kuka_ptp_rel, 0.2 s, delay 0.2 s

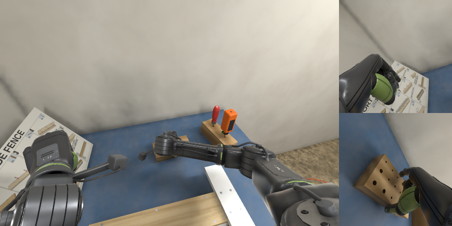R joints 43 37 -63 94 7 -86 56, 530 -278 831, -4 -42 -91, 98 -21 5, 52, tips 14 9 126, 17 107 121, 6 44 63, -10 41 57, -22 41 52. L joints 35 3 -46 139 -31 -111 33, 439 73 1117, 57 7 -82, -81 -11 -57, 0, tips 21 -44 80, 17 -48 124, 6 -44 75, -10 -40 66, -22 -38 59. Torso joints 468. Base. Camera 100 -40 1448, 69 -35 -63, -45 -89 0

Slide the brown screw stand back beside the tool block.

R: PTP_REL {A1 3.01, A2 -1.78, A3 -0.17, A4 -8.28, A5 1.65, A6 5.20, A7 -2.66}
R: GRIP(41.8)
R: SET_thumb({thumb_x 1.8, thumb_y -7.3, thumb_z 3.0})
R: SET_index({index_x 0.2, index_y 2.7, index_z 1.7})
L: PTP_REL {A1 -0.26, A2 0.15, A3 -0.12, A4 -0.01, A5 -0.09, A6 0.24, A7 0.19}
SET_torso({t1 1.5})
